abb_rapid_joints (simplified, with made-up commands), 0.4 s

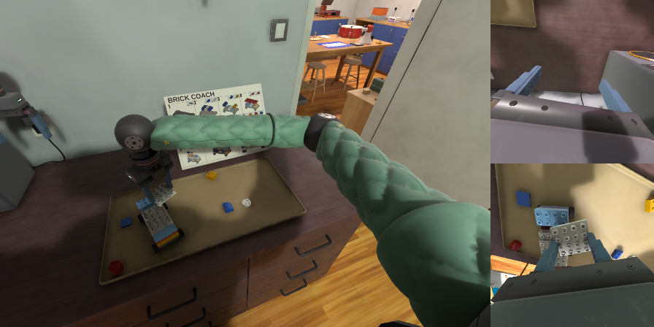R joints 77 15 -82 110 -101 98 51, 603 154 126, 0 -1 -100, 67 -74 0, 56. L joints 80 66 -67 96 -93 104 -151, 775 520 262, 0 0 -100, 0 100 0, 110. Torso joints 640. Camera 146 -12 607, 73 -16 -66, -21 -98 1
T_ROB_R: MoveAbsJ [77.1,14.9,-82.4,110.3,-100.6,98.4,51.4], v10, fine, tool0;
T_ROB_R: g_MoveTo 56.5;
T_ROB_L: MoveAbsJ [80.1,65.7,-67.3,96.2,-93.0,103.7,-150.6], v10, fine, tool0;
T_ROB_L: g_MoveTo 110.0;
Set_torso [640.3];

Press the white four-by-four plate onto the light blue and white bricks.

T_ROB_R: MoveAbsJ [76.0,10.4,-82.3,107.1,-102.3,98.7,67.8], v150, fine, tool0;
T_ROB_R: g_MoveTo 46.6;
T_ROB_L: MoveAbsJ [80.1,65.6,-67.3,96.3,-93.1,103.8,-150.5], v10, fine, tool0;
